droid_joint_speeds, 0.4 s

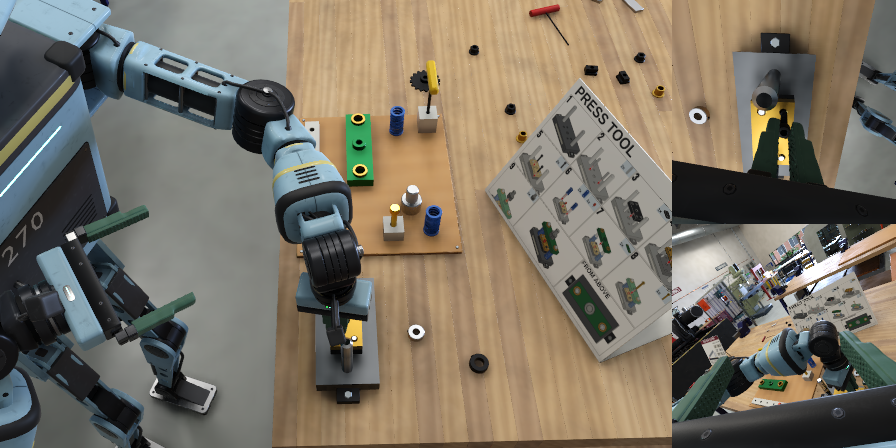R joints 61 31 -16 137 -114 68 37, 410 -86 454, 56 83 -9, 77 -55 -33, 110. L joints 89 11 -78 63 74 -93 153, 562 63 110, 1 0 -100, -98 -21 -1, 11. Torso joints 502. Base. Camera 771 -382 1102, -24 52 -82, 93 38 -3

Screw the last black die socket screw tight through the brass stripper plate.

[0.00, 0.00, 0.00, 0.00, 0.00, 0.00, 0.00, 0.00, -0.04, -0.01, -0.01, -0.02, -0.03, 0.04, -0.01, 1.00, 0.000, 0.000, 0.000, 0.000]
